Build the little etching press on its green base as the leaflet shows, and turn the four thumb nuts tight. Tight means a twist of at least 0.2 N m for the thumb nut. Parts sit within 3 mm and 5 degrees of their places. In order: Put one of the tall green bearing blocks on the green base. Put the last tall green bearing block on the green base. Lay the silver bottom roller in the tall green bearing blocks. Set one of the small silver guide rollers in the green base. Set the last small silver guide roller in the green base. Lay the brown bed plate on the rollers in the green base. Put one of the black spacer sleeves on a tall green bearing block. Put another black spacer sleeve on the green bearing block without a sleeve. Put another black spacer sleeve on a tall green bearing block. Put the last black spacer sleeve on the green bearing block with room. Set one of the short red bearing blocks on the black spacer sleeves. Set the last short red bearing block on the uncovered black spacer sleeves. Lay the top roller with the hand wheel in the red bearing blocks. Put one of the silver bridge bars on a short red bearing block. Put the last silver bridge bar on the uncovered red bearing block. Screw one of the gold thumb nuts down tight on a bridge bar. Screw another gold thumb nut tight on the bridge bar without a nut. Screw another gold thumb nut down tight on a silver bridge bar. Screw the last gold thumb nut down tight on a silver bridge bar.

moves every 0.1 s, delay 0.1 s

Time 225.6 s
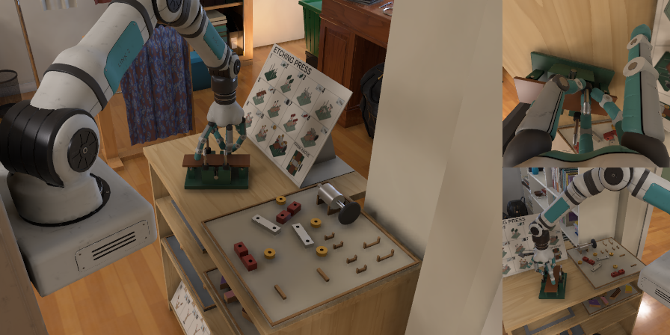C534 R482695564500600500577500436015t500485646i595470644m509513646r491512647l410471645e454567490

Rt500499499i502499499m501501499r499501499l498499499
Rt500495500i505498496m503505500r496506500l495498497
R500498499t500489500i510496493m506508501r494508500l486495492
Ri514495490r495508501l484495490
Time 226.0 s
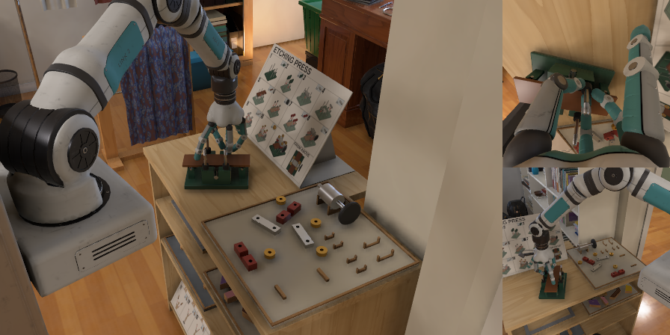C534 R482695564500600500577500436021t500482646i596469642m511515645r489514646l408470643e454567490

Rt500494501i513496490m503504501l485495490
Ri509497492l489496492
Ri504499496r499501500
Ri504499496l496499497
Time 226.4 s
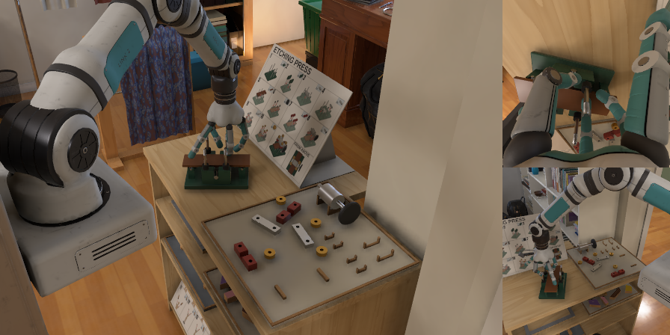C534 R482695564500600500577500436036t500474647i609465633m515521646r485520646l391465633e454567490

hold
R500495499
R500488499i502499498
R500478499i502499498
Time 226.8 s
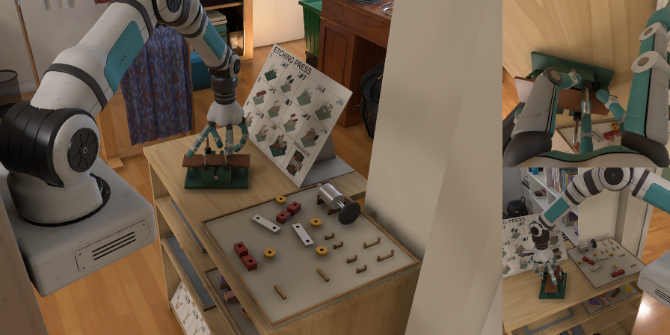C534 R482695564500600500577500436036t500474647i609465633m515521647r485521646l388464630e454567490

R500467499
R502465495i504498496
R505471489
R513482478
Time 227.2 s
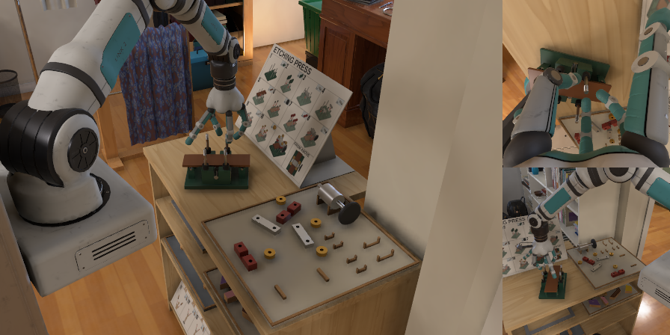C534 R483682563500600500577500436036t500474647i609465633m515521647r485521646l388464630e453558485

R522491466i504499496
R529499456
R531505451
R532508449500499500500i503499498
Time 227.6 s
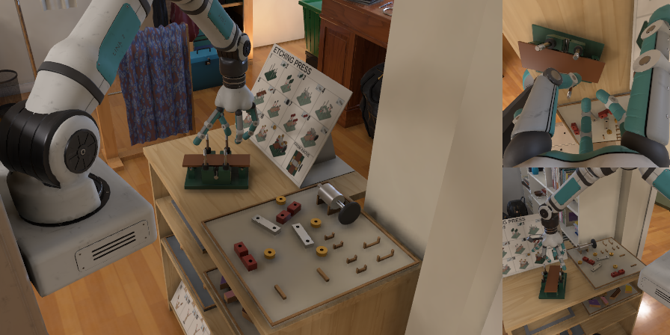C534 R491679550500600500577500436036t500474647i610464632m515521647r485521646l388464629e457551479

R532509449
R532509449i503499497
R532510449
R532511450i501500499
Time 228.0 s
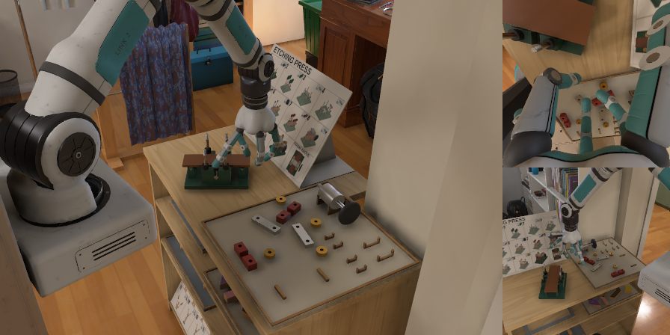C534 R506684526500600500578501437036t500474647i613463629m515521647r485521646l388464629e467546468

R532512450
R528515455
R522520464
R514523477
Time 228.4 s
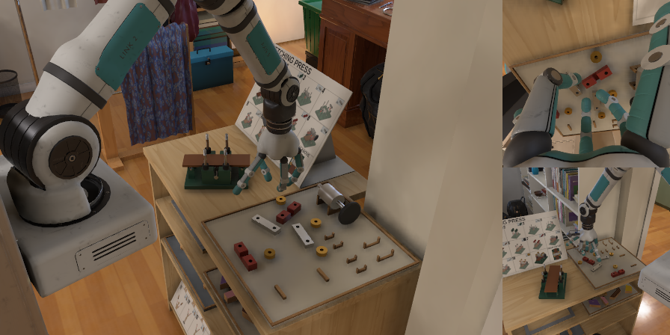C534 R519690507500600500578501437036t500474647i613464629m515521647r485521646l388464629e476548462

R506523489
R501517497
R500507499
hold
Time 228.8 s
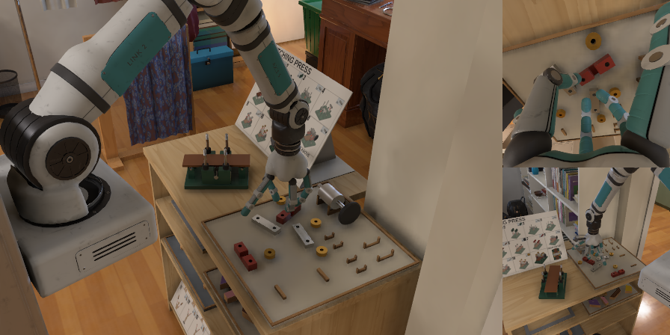C534 R522698503500600500578500437036t500474647i613464629m515521647r485521646l388464629e479552463

hold
hold
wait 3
R500503499
R500508499
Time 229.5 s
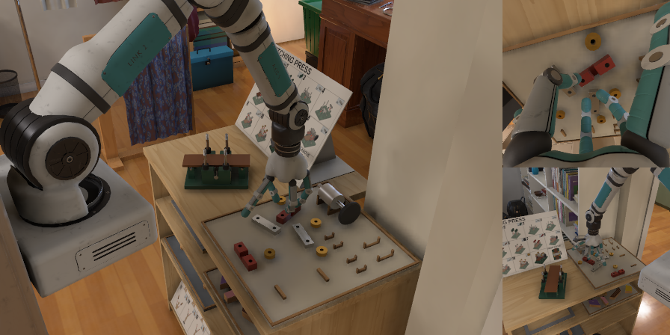C534 R522699503500600500578500437036t500474647i613464629m515521647r485521646l388464629e479552463

R499515499
R499520499500499500500
R499518499
R500514499
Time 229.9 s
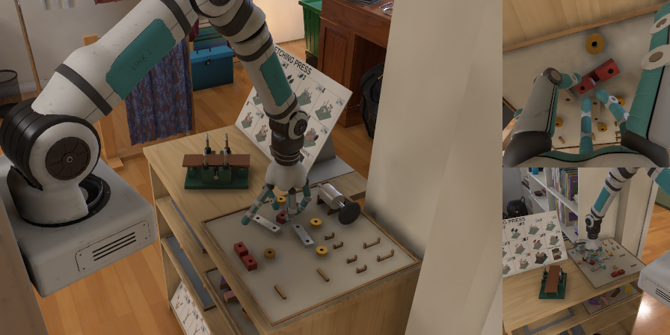C534 R522706503500600500578500437036t500474647i613464629m515521647r485521646l388464629e481556465

R500507499
hold
hold
R499499498
hold
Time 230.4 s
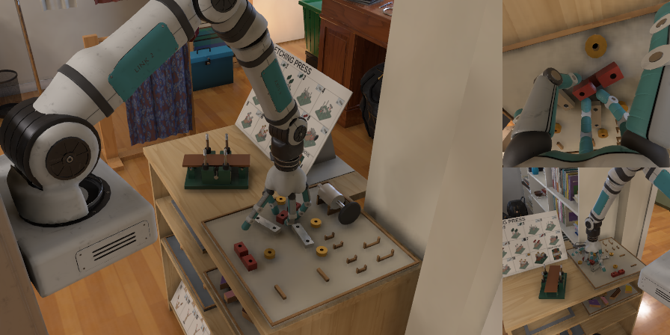C534 R522709503500600500578500438036t500474647i613464629m515521647r485521646l388464629e482559466

hold
hold
Rt500504500m498497500r502498500
Rt500506500m497496500r503496500
Rm497496500
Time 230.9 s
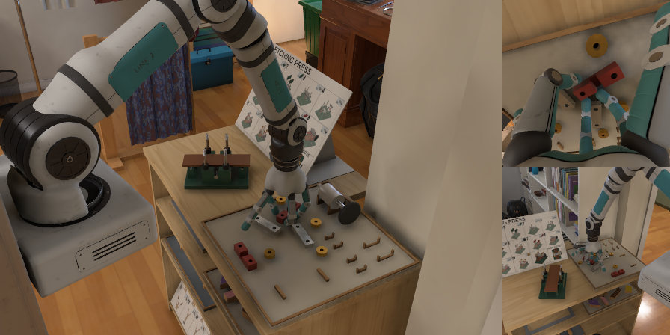C534 R521709503500600500578500438033t500475647i613464629m514520647r485520646l388464629e482559466

Rt500506500m497496500r503496500
Rt500506500m497496500r503496500
Rt500506500m497496500r503496500
R500499499t500502499m499499500r500499500
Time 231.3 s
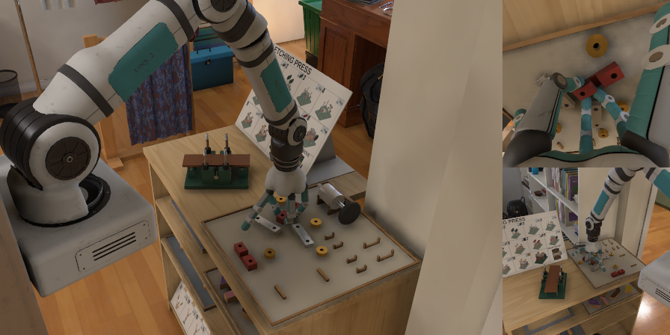C534 R521708503500600500578500438023t500481648i613464629m511516648r489516647l388464629e482559466

Rt500508495i498501502m497494496r503495496l502500502
Rt500514491i495501505m494490493r506490493l506501505
Rt500518489i494502505m492487491r508488491l506502505
R500495499t500516490i494502505r507488493l506502505
R500489499t500516491i494502505l506502505
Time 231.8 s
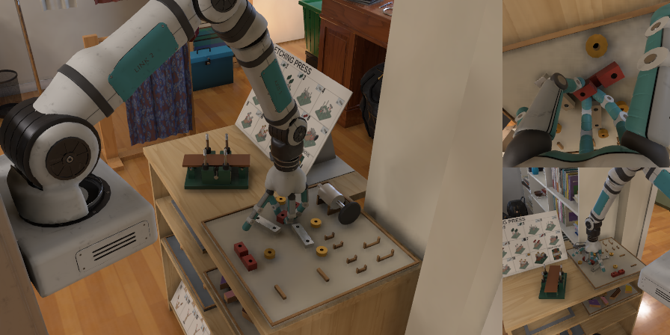C534 R521709503500600500578500438019t500483646i608465633m509515646r491516645l393465634e482559466

R498482502500501500500i494502505m496488494r503488495l506502505
R493475507500502500500i494502504m497487494r502488495l506502504
R485470516500506500500i494502504m498487494l506502504
R476469526500511500500i494502504
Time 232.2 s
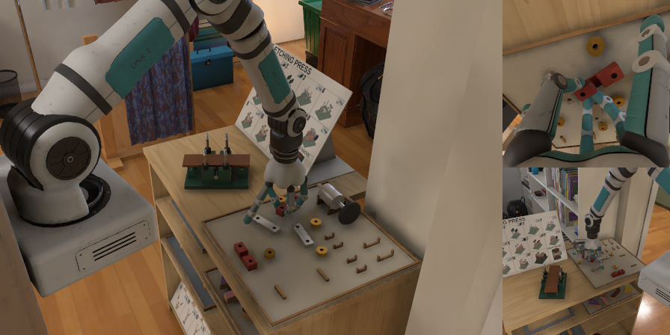C534 R520702504500600500577500436018t500483646i602467638m508515645r492515645l398467639e479554465

R469471534500516499500i493502504l505502503
R466473539500518499500
R465475540501519500500m499487494r501488494l504501502
R465475540501519500500i496501502l504501502
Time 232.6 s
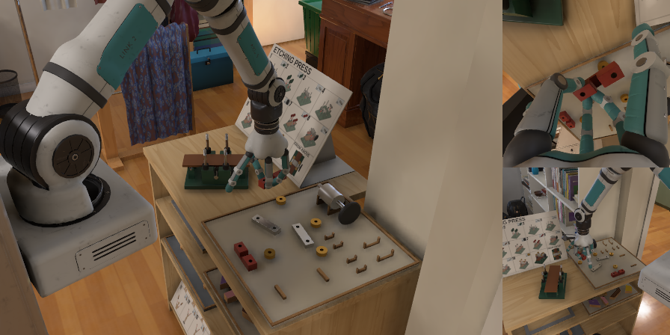C534 R506689521501600500559499420018t500482647i594469643m508515645r492515645l405469642e466546469

R465475539500519500500i496501502
R465476540500520500500t500517490i496501502m499487494r500487495l503501502
R465476540501520500500
R465475540501519500500
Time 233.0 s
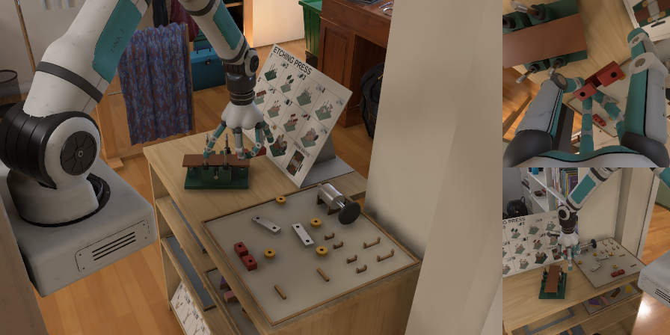C534 R493680536502600499537499407018t500482647i591470645m508515645r492515645l408470644e458545473

R465476539501519500500m500486494r499487495
R465478538501518499500l499500499
R469484534501514500500
R474491528501509500500
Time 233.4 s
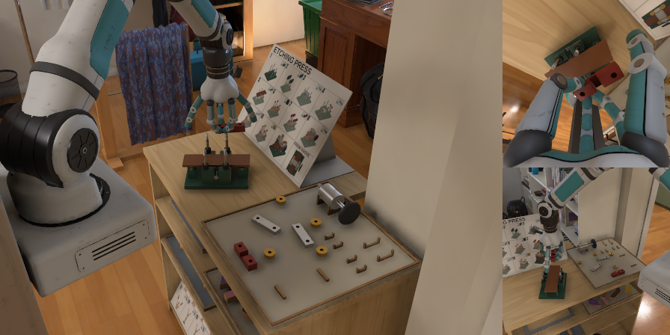C534 R477669555503600500508499400018t500482647i590471645m508514645r491514645l409470645e447546478

R483503519500505500500m501486495r498487495l502500500
R490514511
R496521504
R499521500501500500500m502486494r498487495l501501501
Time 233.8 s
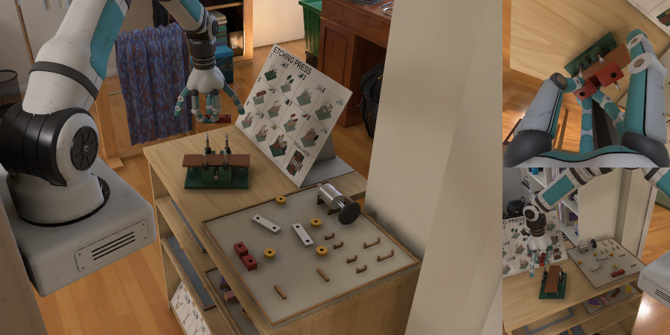C534 R470673563503600499501499400018t500482647i590471645m508514646r491514645l410470644e446552483

R500515499
R500507498
hold
Rm503486494r497487495
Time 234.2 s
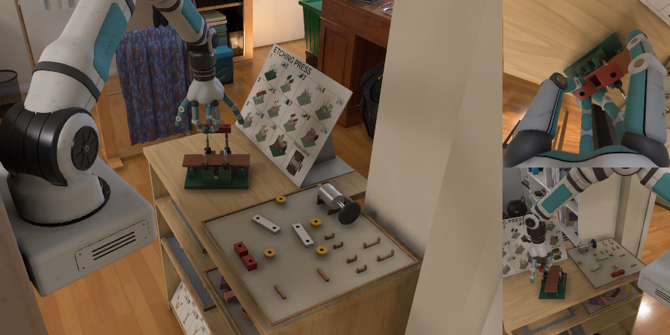C534 R470678563503600500501500400018t500482647i590471645m508514646r491514645l411471645e446554485

hold
hold
Rm504486495r496488496
hold
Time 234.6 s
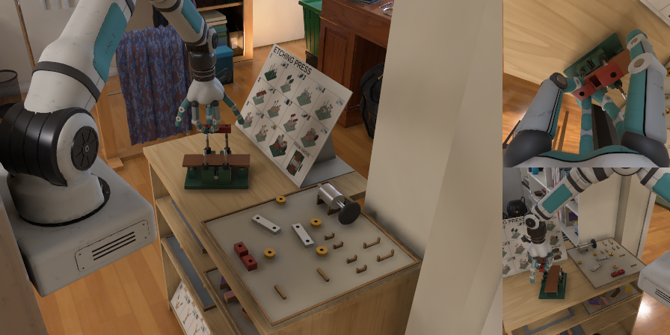C534 R470678563503600500501500400018t500481647i590471645m509514645r491514645l411471645e446554485

hold
R499499498501500500500
R499500498503501500500
R499501498
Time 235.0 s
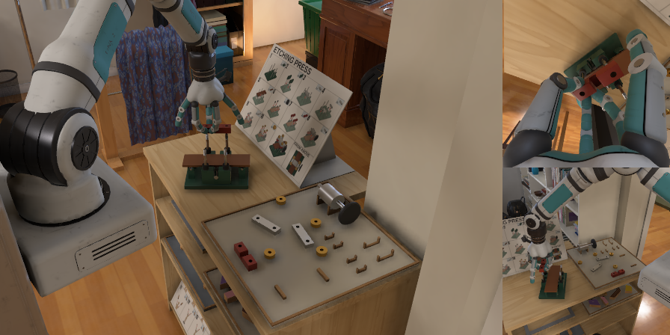C534 R470679563503600502500502400018t500481647i590471645m509514646r491514645l411471645e446553484

R500503498t500519489m505486495r495487496
R500505498
R500505499
R500504499
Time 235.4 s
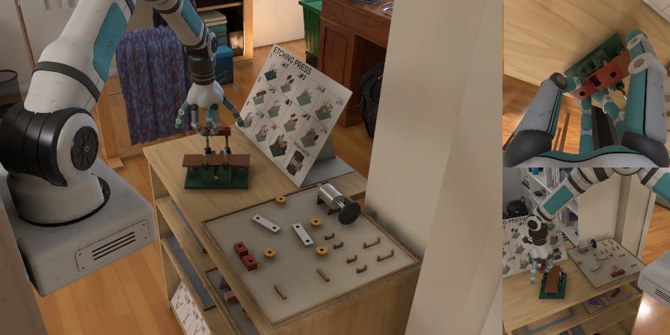C534 R470681563503600502500502400019t500481647i590471645m509513646r490514645l411471645e446554485

R500503499
R500504498
R500504499
R500505499
